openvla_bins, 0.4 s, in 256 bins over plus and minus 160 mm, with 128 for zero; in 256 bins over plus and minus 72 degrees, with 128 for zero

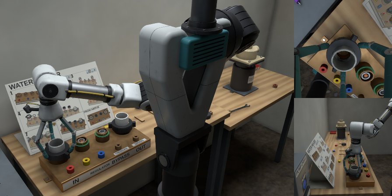R -337 192 1122, -2 88 47, 55 -39 74, 84, tips 0 -46 199, 42 25 199, -43 25 199. Base. Camera 787, 1 -88 -47

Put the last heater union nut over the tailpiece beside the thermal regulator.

129 112 121 128 109 118 131 128 120 129 137 133 129 118 134 129 128 128 128
